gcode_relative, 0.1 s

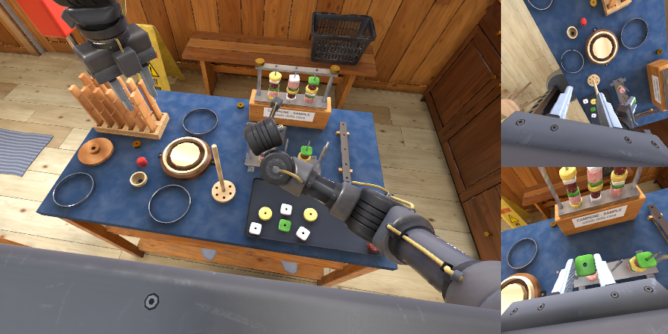R 616 17 181, 70 -2 -71, -3 -100 0, 36. L 466 281 421, 0 0 -100, 78 -62 0, 44. Base. Head 7 58. Camera 119 9 756, 53 6 -85, 12 -99 0

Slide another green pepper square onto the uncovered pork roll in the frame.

T1 G91 G1 X0.3 Y-0.6 Z-4.0 A0.0 B0.0 C0.0 S29.6
